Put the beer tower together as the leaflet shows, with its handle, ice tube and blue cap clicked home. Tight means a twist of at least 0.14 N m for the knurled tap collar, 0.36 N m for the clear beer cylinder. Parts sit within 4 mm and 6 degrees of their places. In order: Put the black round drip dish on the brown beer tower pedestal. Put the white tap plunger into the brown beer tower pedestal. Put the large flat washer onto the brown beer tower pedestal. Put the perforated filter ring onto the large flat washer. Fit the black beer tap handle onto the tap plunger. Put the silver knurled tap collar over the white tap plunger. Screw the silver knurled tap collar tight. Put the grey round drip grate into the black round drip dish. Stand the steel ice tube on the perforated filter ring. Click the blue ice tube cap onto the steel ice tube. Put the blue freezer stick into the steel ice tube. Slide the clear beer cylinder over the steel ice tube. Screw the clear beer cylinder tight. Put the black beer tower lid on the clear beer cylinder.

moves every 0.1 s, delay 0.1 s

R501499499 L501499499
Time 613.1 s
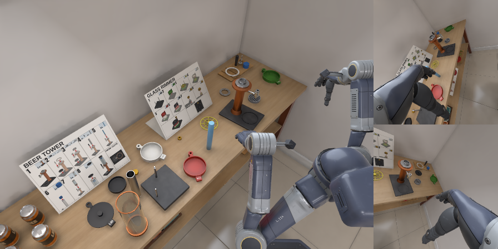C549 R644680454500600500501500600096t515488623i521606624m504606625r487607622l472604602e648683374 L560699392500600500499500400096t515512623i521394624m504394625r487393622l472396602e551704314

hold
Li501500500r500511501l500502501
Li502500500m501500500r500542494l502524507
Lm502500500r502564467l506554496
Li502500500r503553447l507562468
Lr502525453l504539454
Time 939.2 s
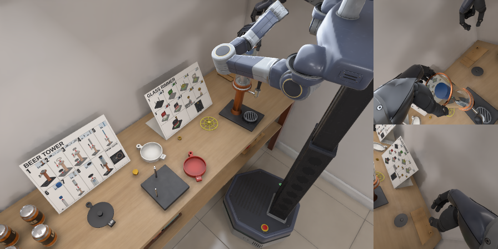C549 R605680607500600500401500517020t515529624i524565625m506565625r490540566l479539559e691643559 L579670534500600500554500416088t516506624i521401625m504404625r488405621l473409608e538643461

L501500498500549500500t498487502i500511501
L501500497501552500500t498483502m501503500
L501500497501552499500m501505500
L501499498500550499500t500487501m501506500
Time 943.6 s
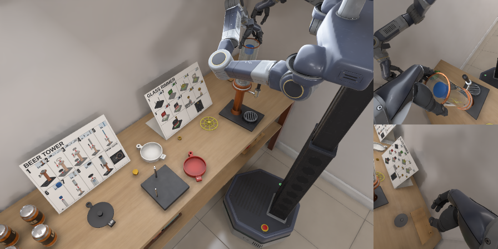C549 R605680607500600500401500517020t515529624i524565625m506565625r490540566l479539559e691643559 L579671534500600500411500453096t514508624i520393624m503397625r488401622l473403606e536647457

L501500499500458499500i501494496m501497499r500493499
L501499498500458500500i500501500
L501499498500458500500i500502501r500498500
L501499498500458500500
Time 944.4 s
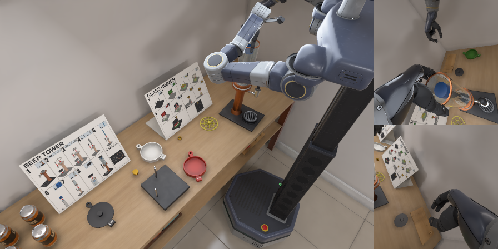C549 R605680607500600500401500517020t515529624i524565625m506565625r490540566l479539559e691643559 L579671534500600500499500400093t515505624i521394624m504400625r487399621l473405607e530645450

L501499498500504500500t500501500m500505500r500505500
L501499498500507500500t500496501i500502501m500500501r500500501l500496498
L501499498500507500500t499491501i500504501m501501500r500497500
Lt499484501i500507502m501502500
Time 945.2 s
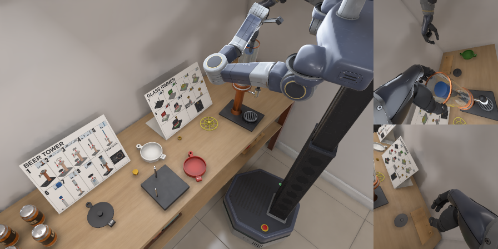C549 R605680607500600500401500517020t515529624i524565625m506565625r490540566l479539559e691643559 L579671534500600500491500400086t515500625i521396625m504402625r487404621l473408608e530646449

L501500499500508500500t501466498i499518504m501513500r500501500
L501500499500512500500t502461497i499520504m501513500
L501500499500513500500
L501500499499513500500m501514499
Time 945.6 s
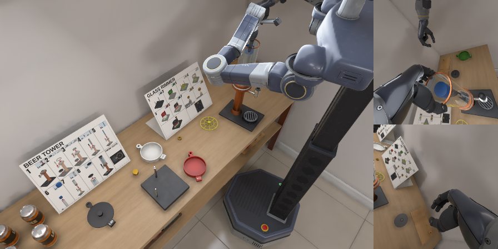C549 R604680607500600500401500517020t515529624i524565625m506565625r490540566l479539559e691643559 L579671534500600501479501402085t515500625i521397625m504403625r488405622l473408608e530647448

L501500499499513500500e499500499
L501500499500513500500
L502500499500514500500
L502500498500514500500
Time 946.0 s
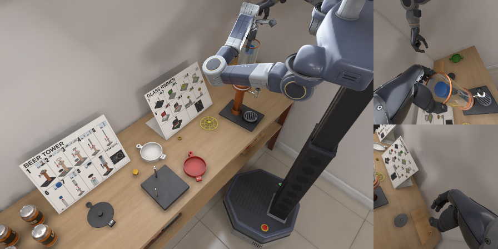C549 R605680607500600500401500517020t515529624i524565625m506565625r490540566l479539559e691643559 L578671534500600501460501408084t515500625i521397625m504403625r488405622l473408608e530647448

L502500498500513500500
L502500498499513500500
L502500498499513500500
L502500498500512501500
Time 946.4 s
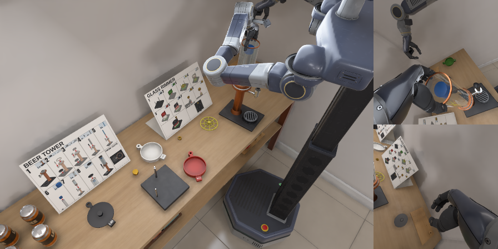C549 R604680607500600500401500517020t515529624i524565625m506565625r490540566l479539559e691643559 L578671534501600500442501418084t515499625i521397625m504403625r488405622l473408608e531648449

L502500498500508501500
L502500497500506500500
L502500497500505500500
L502500498500504500500e500496502
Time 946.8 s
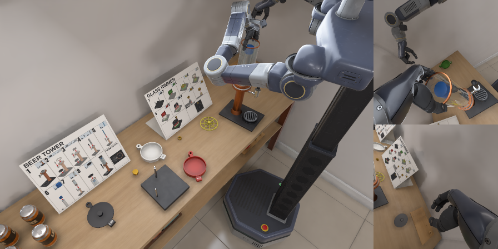C549 R605680607500600500401500517020t515529624i524565625m506565625r490540566l479539559e691643559 L578671534501600501433501426084t515499625i521397625m503403625r488405622l473408608e531648450

L502500497500504501500
L502500497500505501500
L502500497499505500500
L502500497499505500500
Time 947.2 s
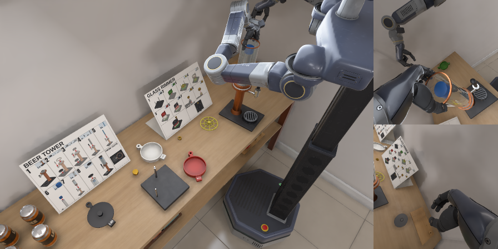C549 R604680607500600500401500517020t515529624i524565625m506565625r490540566l479539559e691643559 L578671534500600501428501430084t515499625i520397625m503403625r488405622l473408608e531647450

L502500497500505500500
L502500497500505500500
L501499498500499500500
Lt500463496
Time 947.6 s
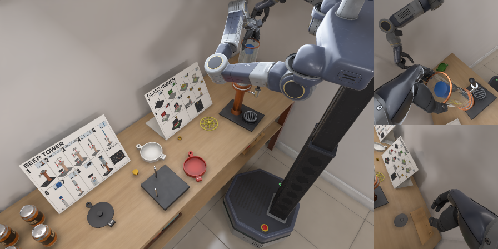C549 R604680607500600500401500517020t515529624i524565625m506565625r490540566l479539559e691643559 L578671534501600500425501434084t516499625i520397625m503403625r488405622l473408608e532647451

hold
hold
hold
L501499498500506500500
L501499498500511501500
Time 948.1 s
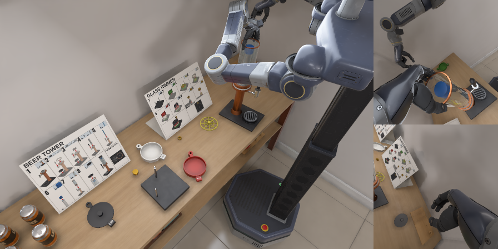C549 R605680607500600500401500517020t515529624i524565625m506565625r490540566l479539559e691643559 L578671534501600500426501433084t515499625i521397625m504403625r488405622l473408608e532648451

L502499497500509501500
L502499497
Lt497463496i501519504
hold
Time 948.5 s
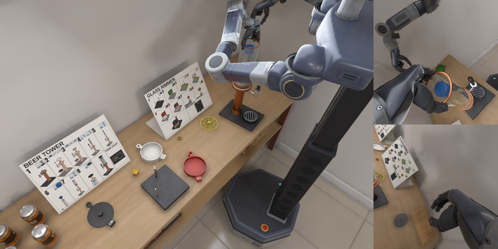C549 R604680607500600500401500517020t515529624i524565625m506565625r490540566l479539559e691643559 L578671535501600500420501440084t518499625i520396625m503403625r488405622l473407608e533647453

L502499497500502500500t495463496i502519504
L502499497500507500500
L502499497500511500500
L502499497500509501500
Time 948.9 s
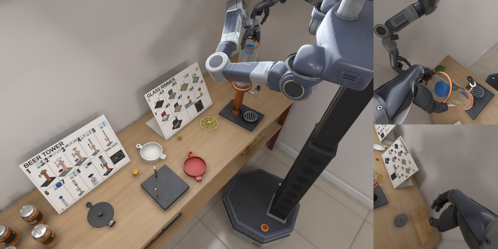C549 R605680607500600500401500517020t515529624i524565625m506565625r490540566l479539559e691643559 L578671534501600500417501444084t518499625i520396625m502403625r488405622l473407608e533647453

Lt493463496i502520504
hold
L502499496501503500500
Lt491463496m504514500
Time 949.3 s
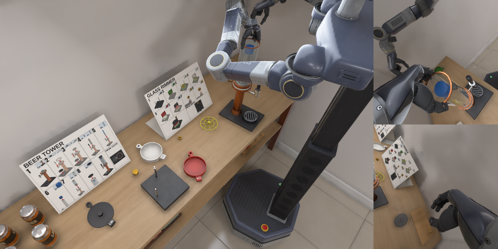C549 R604680607500600500401500517020t515529624i524565625m506565625r490540566l479539559e691643559 L578671535501600500415501447084t519499625i521396625m502403625r488405622l473407608e534647454

L502499497500503500500
hold
Lt490463495i501519504m504515499
Lt495473499i501514504m502511500
Lt497491500i500505501m501504500l500499500
Lt500501500i499500500m500499500r500499500
L502499497t500502500i500499500m500498500r500497500l500498499
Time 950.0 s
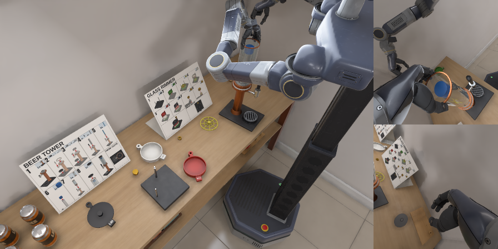C549 R604680607500600500401500517020t515529624i524565625m506565625r490540566l479539559e691643559 L578671534501600501415501447085t518499625i521396625m501403625r487405622l472406608e534647454

Lt500503500i501497499m501496500r500496500l500497499
Lt500503500i501497498m500496500r500495500l500496498
Lt498514497i500488493m501488497r500489498l500488493
Lt497515496i500486492m502491498r500488498
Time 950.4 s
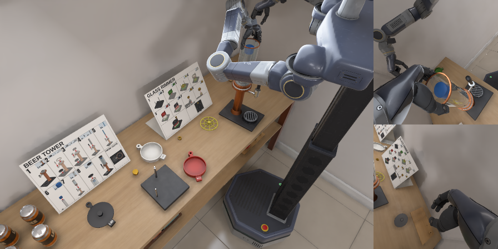C549 R605680607500600500401500517020t515529624i524565625m506565625r490540566l479539559e691643559 L579670534501600501414501449092t519503624i521394624m501399625r487401622l472403606e534647454

Lt497511497i500484490l499491494
Lt498503498i500494496
Li500505502l500498499
Li500510505
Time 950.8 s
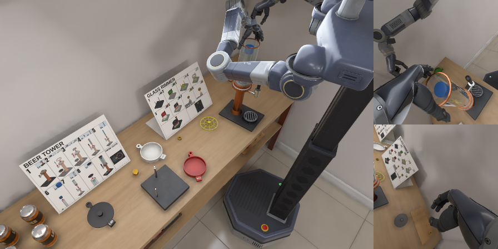C549 R605680607500600500401500517020t515529624i524565625m506565625r490540566l479539559e691643559 L578671534501600500414501450096t516517621i521380617m503390623r487390620l472393599e534647454

hold
Lm501500500
hold
hold
hold
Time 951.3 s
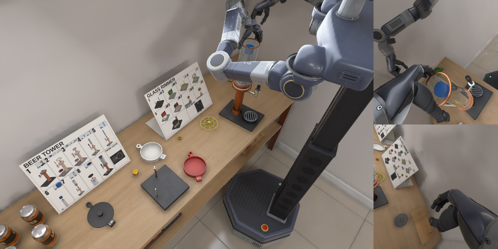C549 R605680607500600500401500517020t515529624i524565625m506565625r490540566l479539559e691643559 L578671534501600500414501450096t515516620i521390622m504390623r487390620l472391599e534647454

hold
L501500499
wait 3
R499506498500503500500t500491500i500509500m500509500 L500489498
R497513497500507500500t500490500m500510500 L499479498500498500500
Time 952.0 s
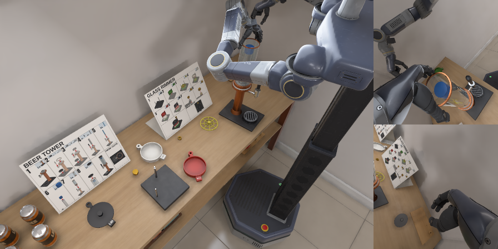C549 R605680607500600500401500517020t515529624i524565625m506565625r490540566l479539559e691643559 L579671534501600500414501450096t515516620i521390622m504390623r487390620l472391599e534647455

R496518498500511500500i500508500 L497473497500496500500e497483502
R495521498501514500500 L494472494500495500500e494483497
R493523498501516500500 L485477485500490500500
R492524497500517500500 L475486477500486500500
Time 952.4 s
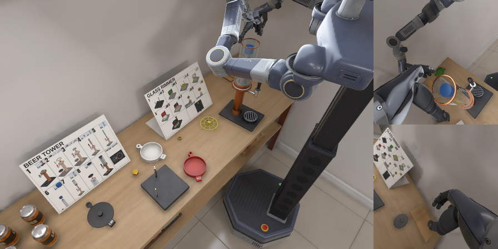C549 R603688607500600500405500532039t515520624i524574625m506574625r490540566l479539559e692646557 L577660534501600500416501445096t515516620i521390622m504390623r487390620l472391599e533641455

R492525496500518500500e498508499 L467495471500483500500
R492527496501518500500e496509500 L464501467500482500500
R494531496501518500500e495514499 L463502466500482500500
R495535495501518500500e492521497 L464503467500482501500
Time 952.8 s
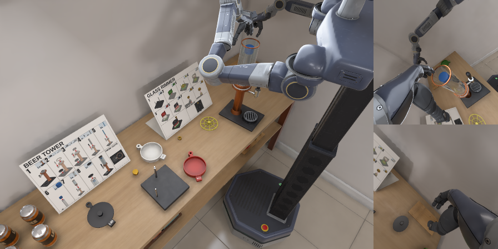C549 R599700606500600500417501556040t515520624i524574625m506575625r490540566l479539559e691650557 L563657522501600501432501426096t515516620i521390622m504390623r487390620l472391599e525643440

R497539496500518500500e490527495 L464503467499482501500
R498542496500518501500e488532492 L463503467499482500500
R499546495501518500500e487536488 L463503466500482500500
R499548494501518500500e484538484 L462503465500482500500
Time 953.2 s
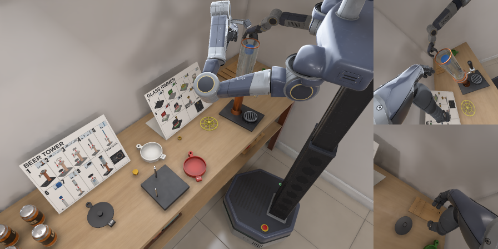C549 R597718605500600499435500576040t515520624i524574625m506575625r490540566l479539559e687661554 L547659508500600501456501410096t515516620i521390622m504390623r487390620l472391599e520647421

R500549493501517500500e482538481 L462504465499482500500
R501550493501517499500e480536480 L462504466499482500500
R502551494500518499500e478534479 L462505466500482500500
R502550494500518500500e476532479 L462504466500482501500
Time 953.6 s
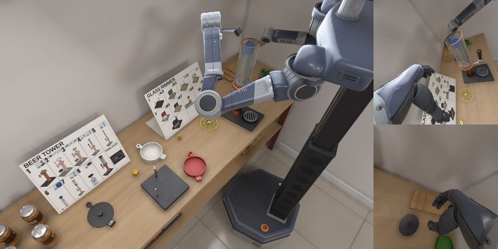C549 R597740603500600500458500591040t515520624i524574625m506575625r490540566l479539559e680678546 L530660493500600500482500402096t515516620i521390622m504390623r487390620l472391599e521651403

R501549495501518500500e475528480 L465503468499485501500
R501547495501517500500e473523483 L470503473499488500500
R501543495501515500500e474517488 L478502480500492500500
R501537496501513500500 L486501487500496500500
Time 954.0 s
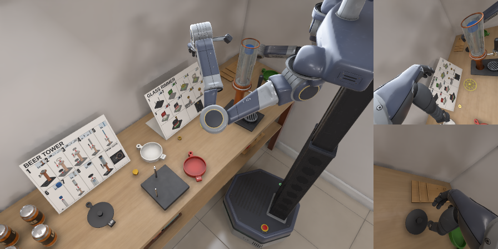C549 R597762601500600499484500599040t515520624i524574625m506575625r490540566l479539559e669690537 L514662480500600500506500400096t515516620i521390622m504390623r487390620l472391599e524654391

R501527498501509500500 L494500494
R502518499500505500500 L499499498
R502508499500503500500
R501501499
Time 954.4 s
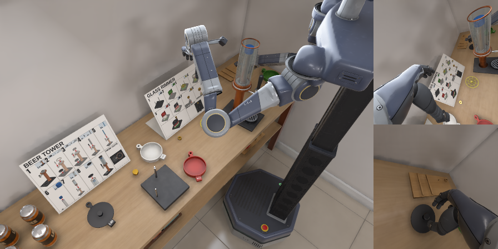C549 R597775599500600500498500600040t515520624i524574625m506575625r490540566l479539559e661694535 L510663477500600500509500400096t515516620i521390622m504390623r487390620l472391599e525654388

hold
hold
hold
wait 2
R501499500 L502500500
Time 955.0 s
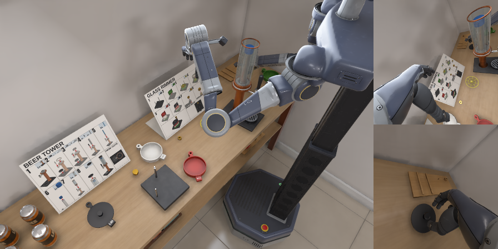C549 R597775599500600500499500600040t515520624i524574625m506575625r490540566l479539559e661694535 L510663477500600500509500400096t515516620i521390622m504390623r487390620l472391599e525654388

hold
hold
hold
R502507500
R502516500
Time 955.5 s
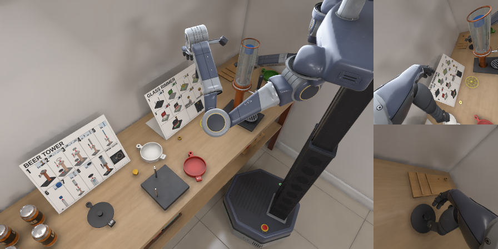C549 R597775599500600500499500600040t515520624i524574625m506575625r490540566l479539559e661694535 L510663477500600500509500400096t515516620i521390622m504390623r487390620l472391599e525654388

R501521500
R501521500 L501499500
R501517500
R501513499
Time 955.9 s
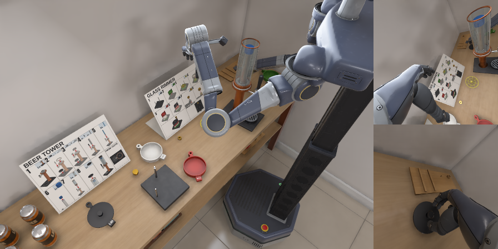C549 R598784600500600500499500600040t515520624i524574625m506575625r490540566l479539559e657694536 L510663477500600500509500400096t515516620i521390622m504390623r487390620l472391599e525654388

R501507499
hold
hold
hold
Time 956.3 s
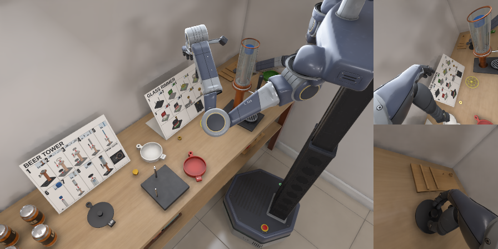C549 R598788600500600500499500600040t515520624i524574625m506575625r490540566l479539559e655695536 L510663477500600500509500400096t515516620i521390622m504390623r487390620l472391599e525654388

hold
Rt500506500i500496500m500495500
hold
Ri500496500m500495500
Rt500504500i500496500m500495500
Rt500504500i500496500m500495500
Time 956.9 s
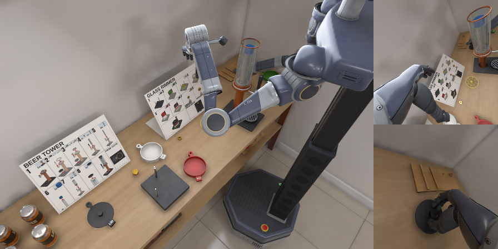C549 R598788600500600500499500600030t515525624i524570625m506570625r490540566l479539559e655695536 L510663477500600500509500400096t515516620i521390622m504390623r487390620l472391599e525654388

Ri500496500m500495500
Rt500504500i500496500m500495500
Rt500504500i500496500m500495500
Rt500504500i500496500m500495500
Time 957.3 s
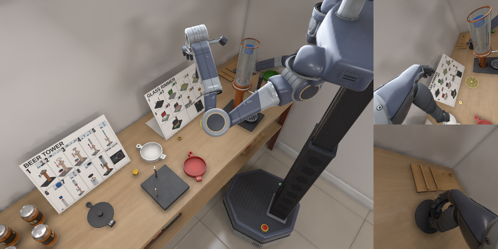C549 R598788600500600500499500600021t515529624i524566625m506564625r490540566l479539559e655695536 L510663477500600500509500400096t515516620i521390622m504390623r487390620l472391599e525654388

Rt500499500i500496500m500497500
Ri500496500m500500499
Rt500505499i499499500m500497499
Rt501514497i499498499m500495498r500501498l500501498
Rt501516496i499497499m500494498r500500497l500500497
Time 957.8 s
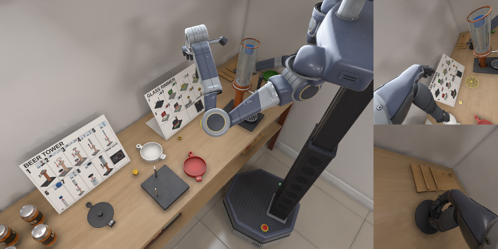C549 R598788600500600500499500600018t515529625i524561625m506561625r490540566l479539559e655695536 L510663477500600500509500400096t515516620i521390622m504390623r487390620l472391599e525654388

Rt501513496i499496498m500494497l501500497
Rt501512496i499494498m499492497r500500497l501500497
Rr500500497
Rt501513496l500500498
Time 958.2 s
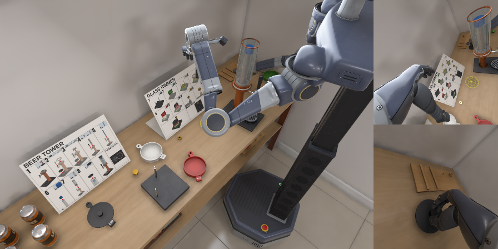C549 R598788600500600500499500600015t515532624i524562625m507561625r490540562l479539556e655695536 L510663477500600500509500400096t515516620i521390622m504390623r487390620l472391599e525654388

Rr500500497l500500498
R501494500e504498503
R501484500r500501497l500501498e509498501
R501475499500499500500e513498497
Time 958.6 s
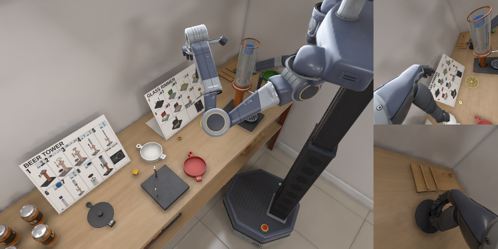C549 R598787600500600500499500600015t515532624i524562625m506560625r490540559l479539554e655694537 L510663477500600500509500400096t515516620i521390622m504390623r487390620l472391599e525654388

R501470498500497500500e515498496
R500464498500492500500t500513497r499501499l500501499e520496498
R499457497500486500500t500515495i499493498m500492496e526492501
R498451495500483500500t500516495m500491496l500501499e529487506
